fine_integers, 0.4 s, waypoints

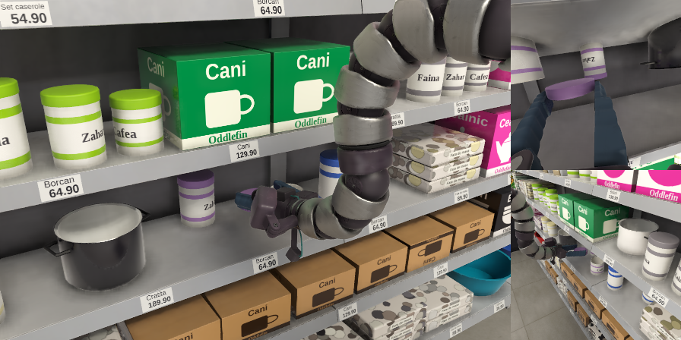R 696 288 868, 95 24 -19, -24 97 0, 97. Camera -186 695 1337, 83 -41 -37, -45 -89 -1
69601,28751,86792,-2149,17493,1789,9705

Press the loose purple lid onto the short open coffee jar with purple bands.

69547,28849,86764,-2167,17472,1784,8725
